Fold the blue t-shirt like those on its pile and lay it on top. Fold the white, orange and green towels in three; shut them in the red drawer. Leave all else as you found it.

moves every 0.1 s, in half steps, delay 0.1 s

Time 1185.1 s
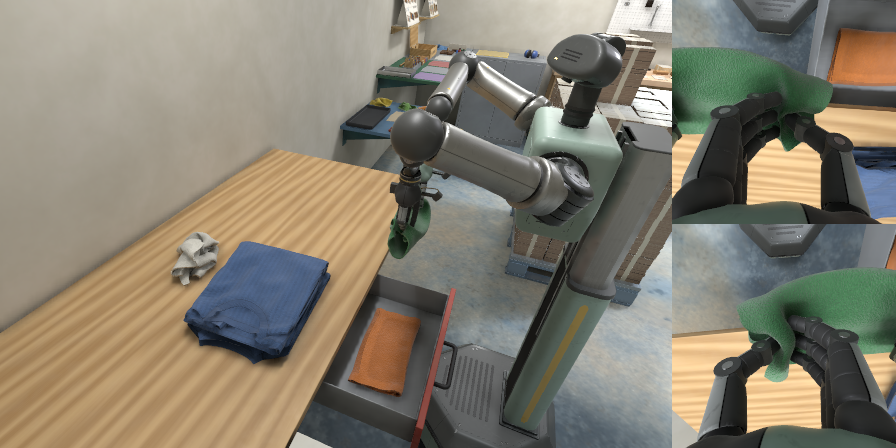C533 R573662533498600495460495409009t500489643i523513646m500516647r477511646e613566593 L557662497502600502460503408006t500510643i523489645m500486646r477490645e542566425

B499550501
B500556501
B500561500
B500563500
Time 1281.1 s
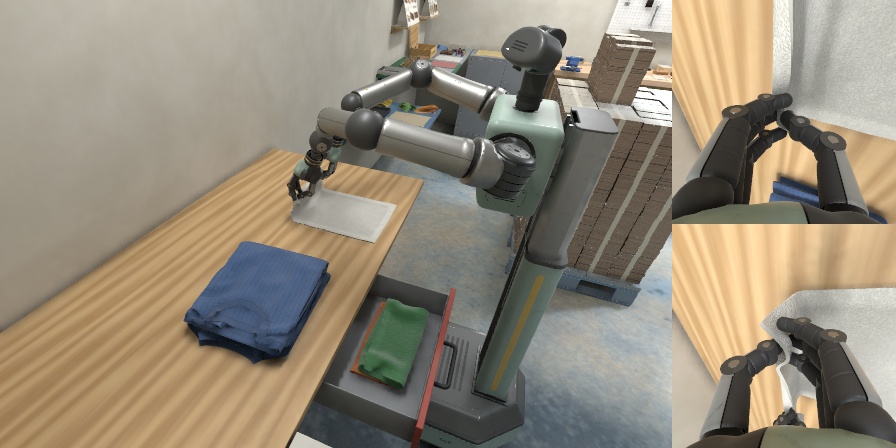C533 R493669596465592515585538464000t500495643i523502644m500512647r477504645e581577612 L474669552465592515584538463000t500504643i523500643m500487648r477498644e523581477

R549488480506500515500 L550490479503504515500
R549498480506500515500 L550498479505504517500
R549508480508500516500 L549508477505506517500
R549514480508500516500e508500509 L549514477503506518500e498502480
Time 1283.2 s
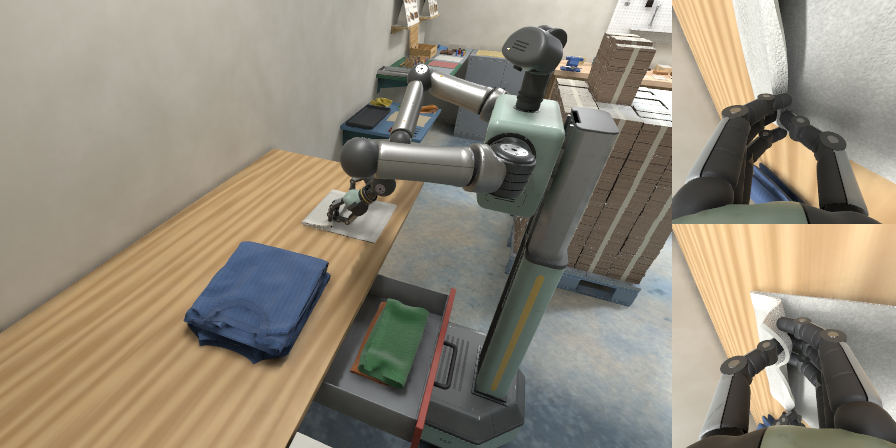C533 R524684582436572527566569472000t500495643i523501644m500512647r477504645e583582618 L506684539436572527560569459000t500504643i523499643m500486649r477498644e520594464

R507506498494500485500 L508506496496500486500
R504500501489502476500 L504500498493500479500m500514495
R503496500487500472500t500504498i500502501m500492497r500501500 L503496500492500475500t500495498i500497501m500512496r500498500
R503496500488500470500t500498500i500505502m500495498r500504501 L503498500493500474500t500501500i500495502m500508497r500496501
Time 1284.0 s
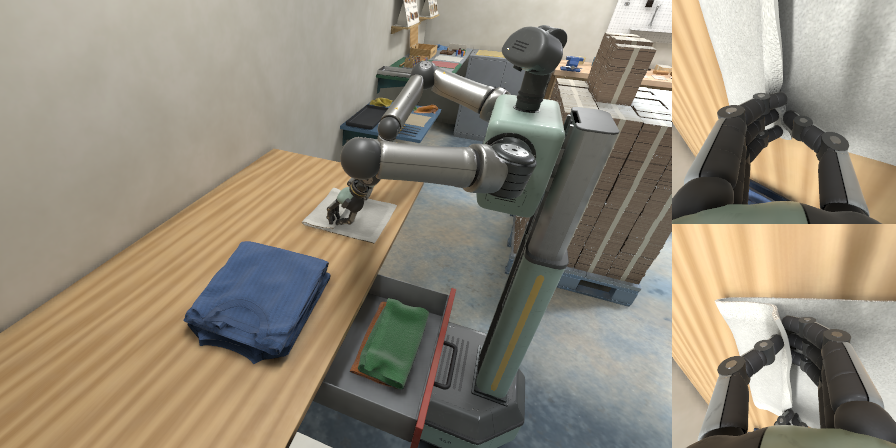C533 R526686581463592515584540464003t500490644i523508646m500511647r477509646e587580623 L508686538460590520576544453004t500509644i523493646m500487648r477492646e521591459

R503498500488500470500t500495501i500504500m500503500r500504500 L503498500488500473500t500509500i500490501m500499498r500495500
R503498500488500470500t500498500i500502500m500502500r500501500 L503500500484500472500t500504500i500494501m500500499r500498500e501488531
R503500500488500470500t500497500i500505500m500504500r500503500e483504479 L502500501482500471500t500504500i500491501m500496499r500495500
R504500498488500470500t500499500i500502500m500502500r500501500 L502498501482500471500t500501500r500497500
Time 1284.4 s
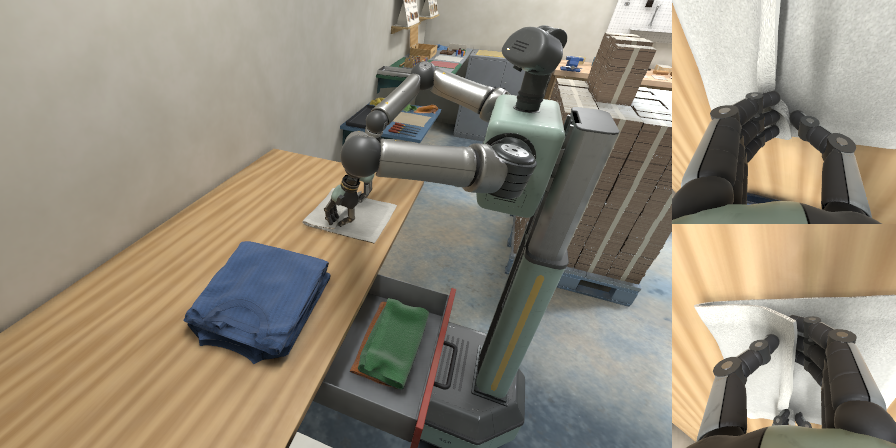C533 R527686581485599507591517462010t500485645i523513646m500513646r477513646e586581621 L508686538480597512583523450012t500517645i523485647m500487646r477488646e521590461

R503500500488502470500t500496500i500505500m500505500r500504500 L503500500482500471500t500503500i500492500m500494499r500495500e503496554
R504500498487502472500 L504500498483500473500m500495500e507488559
R503498500491500483500r500503500 L503498500490500484500
hold
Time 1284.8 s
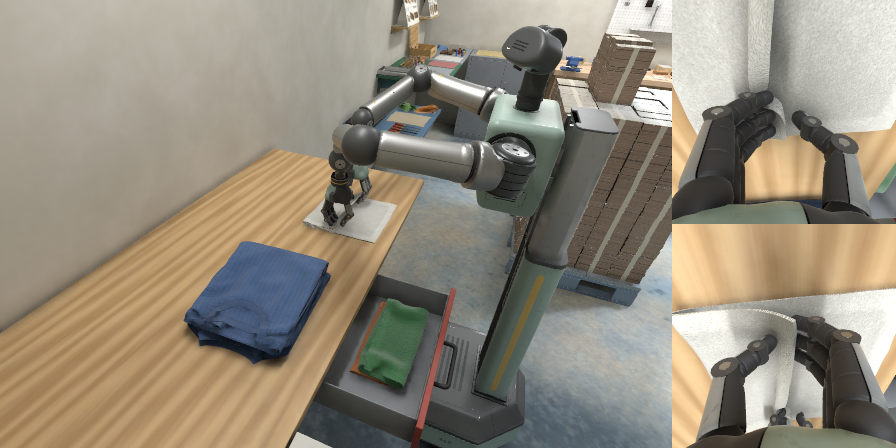C533 R527686581507600497592492461017t500482645i523517646m500517646r477516646e582582616 L509686538502600499586498449020t500519645i523478647m500481646r477483646e522587472

R504498498 Li500499500
Rt500499500 Li500501500
Li500502500m500501501
Li500503500
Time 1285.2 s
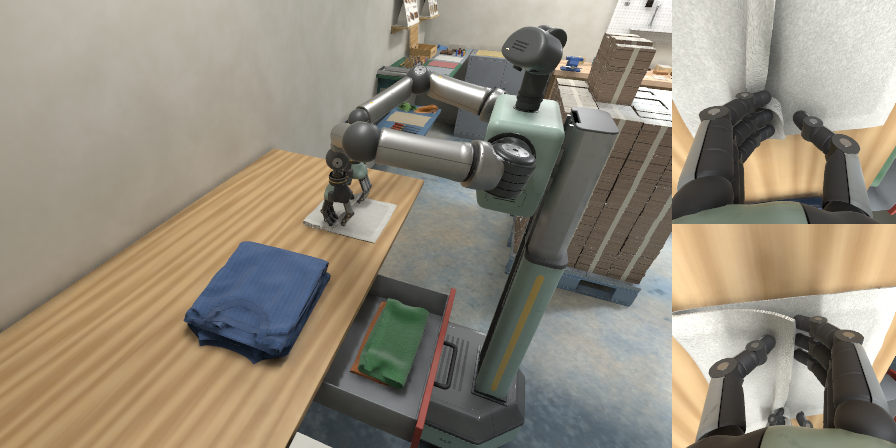C533 R528686581510599496591489461020t500481645i523518646m500518646r477518646e581583615 L509686538504600498586495449023t500520645i523477647m500480646r477482646e522587473

Li500503500m500502501
R501500498 L501500498i500503500m500502500
Li500503500
hold
Li500502500m500501500
L503500500
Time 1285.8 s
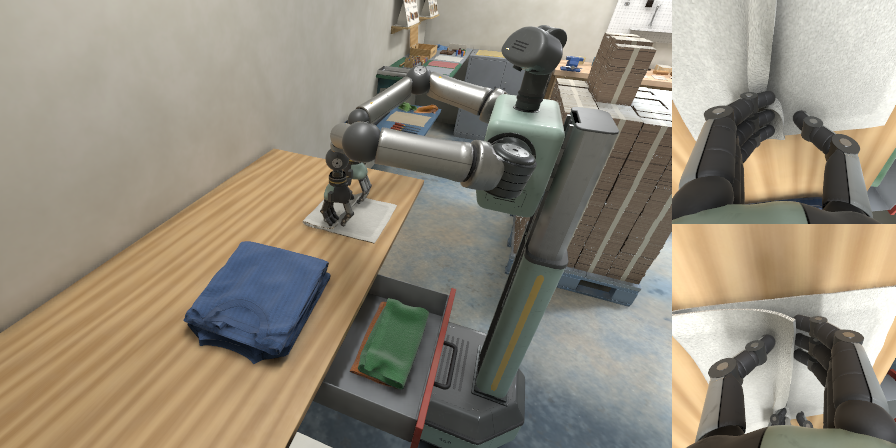C533 R527686581510599496592489461020t500480645i523518646m500518646r477518646e581583615 L509686538504600498586495449021t500520645i523482647m500482647r477482646e522587473

R504498498t500498500i500502500m500502500r500502500 L504500498498500499500t500502500i500499500m500499500r500498500
R508498496 L507500498i500498500m500498500
R510498497t500497500i500503500m500503500r500503500 L510500497t500503500i500496500m500497500r500496501
R510498497t500497500r500503500 L511498496498500499500t500503500i500495500m500497500r500496501
R511498496t500497500i500503500m500503500r500503500 L511498496m500497500r500496501
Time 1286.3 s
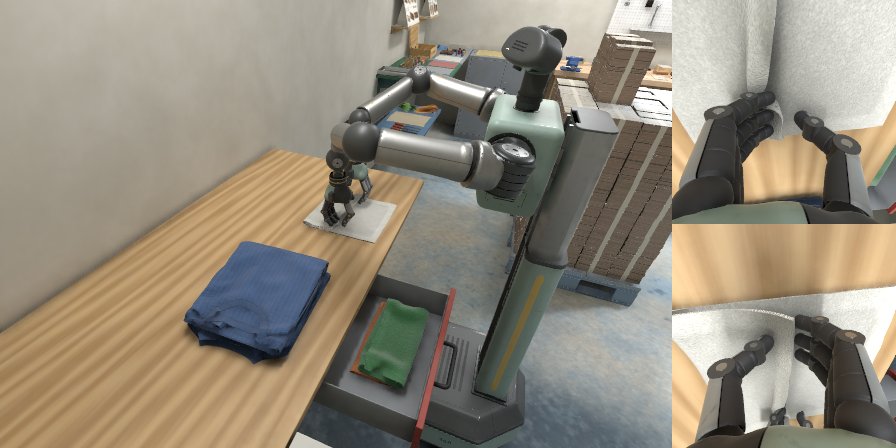C533 R528686580510599496592489461024t500479645i523520647m500520647r477520647e582583615 L510686537505600497586494449024t500522645i523481647m500480647r477480646e522587473

R511498496t500497500i500503500m500503500r500503500 L511500496t500503500i500495500m500496500r500495500
R514498496 L513500493500500497500i500495500
R521498493t500497500i500503500m500503500r500503500 L520498491t500503499i500495499m500497499r500496499
R526498490500500497500 L526498490498500499500i500495499m500498499r500497499
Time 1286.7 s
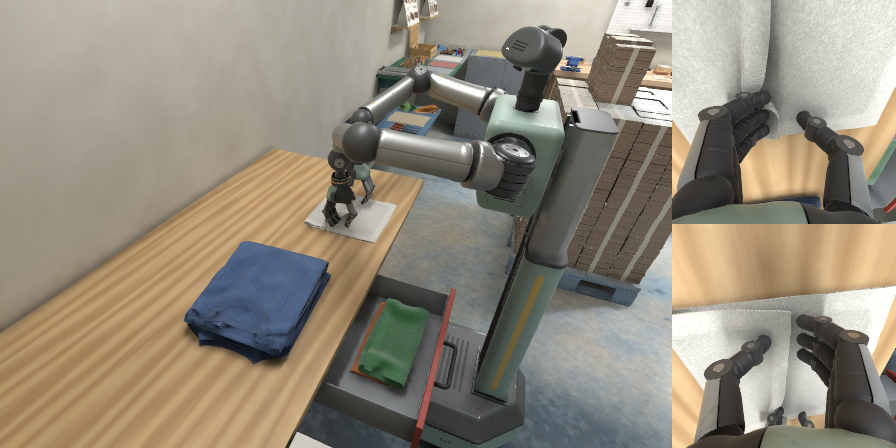C533 R530686579510599496592489461030t500475645i523523647m500523647r477523647e582582616 L512686536506600497586493449032t500525645i523476647m500475647r477475647e522587472

R527498488t500497500i500502500m500502500r500503500 L527500488498500499500t500503500i500496500m500498500r500497500
R530494488500500503500 L530496485502500501500m500499500r500497500
R537486489503500510500t500498499i500501500m500501500r500501500 L535488482504500508500i500498501r500498500e500486472
R543484488506500515500i500501500m500501500r500501500 L541484481507500513500m500502500
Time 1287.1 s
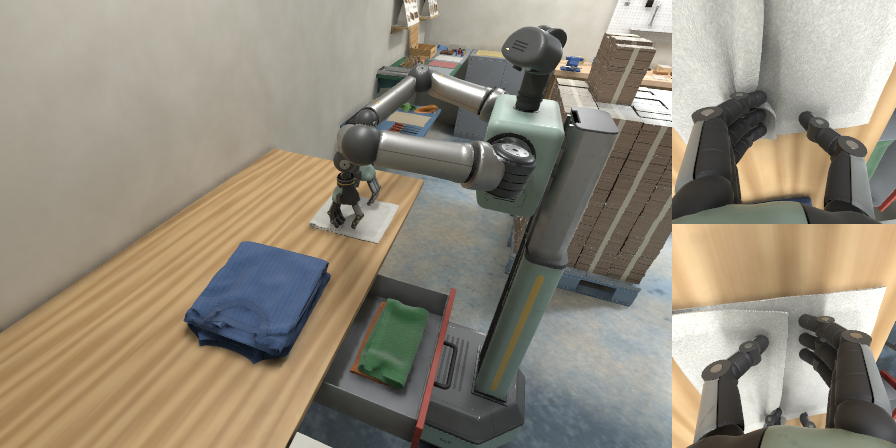C533 R536686577510599496591489461035t500472645i523525647m500525647r477526647e584582619 L517686534506600497586493449038t500527645i523472646m500471647r477472646e521588469

R548486487508500516500 L545486479509500515500i500501500r500502500
R548494487506500512500e516486515 L543492478507498511500i500502500m500502500
R543500488t500501500e510494510 L539498480r500503500
R543504488e508504512 L539504480500496500500i500502500
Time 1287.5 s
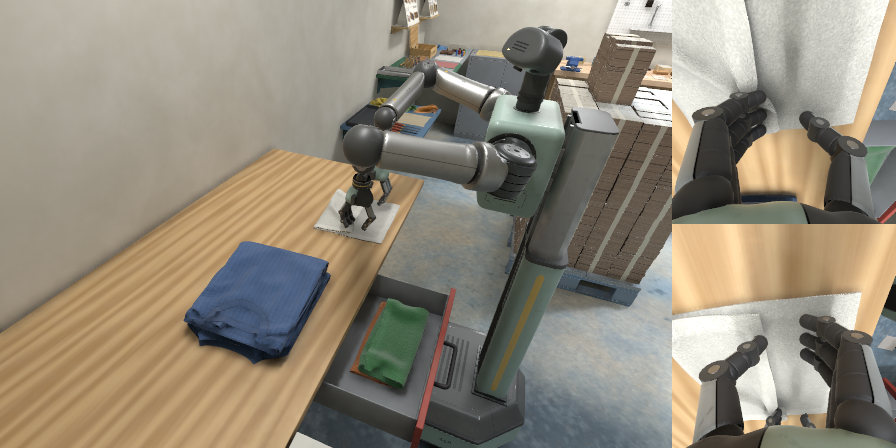C533 R546684575499600500592501461037t500471644i523526647m500526647r477527647e590579625 L526684530496600502586504449038t500528645i523472646m500472647r477472646e521585461

R543510488e505508509 L541510481498496499500m500501500
R535508492500500497500 L532508485500496497500
L516502492
hold
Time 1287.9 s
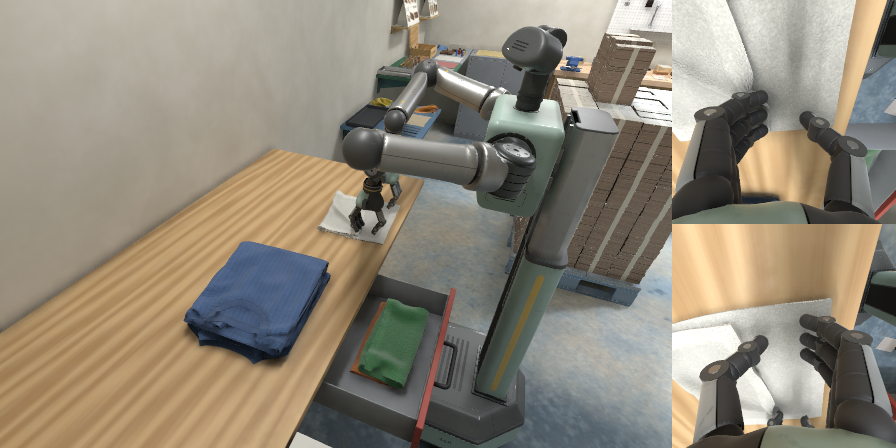C533 R554685572500600500592500461036t500472644i523526647m500526647r477527647e591580627 L534685526497600502587504451037t500528645i523473646m500473647r477474646e521586459

hold
R503500500
L499494502
L489484504
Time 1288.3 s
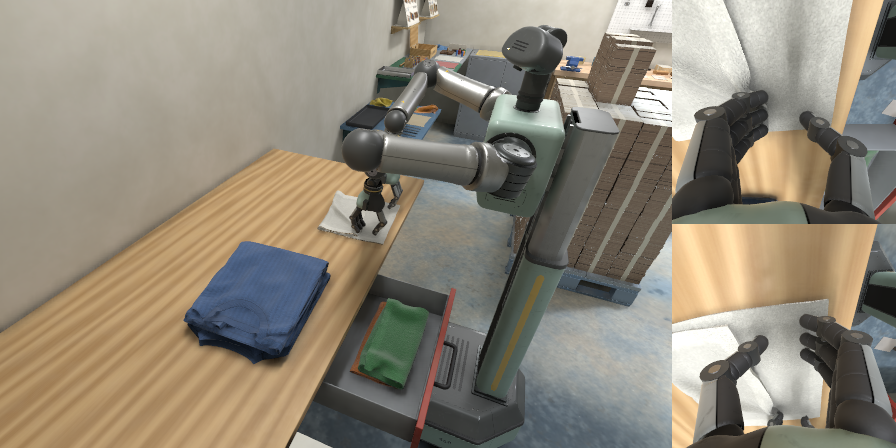C533 R554685572500600500592500461036t500472644i523526647m500526647r477527647e591580627 L534685526497600502587503452037t500528645i523474646m500473647r477474646e521586459

L482478506
L481478508
L480478509e504480508
L480478509e507466513
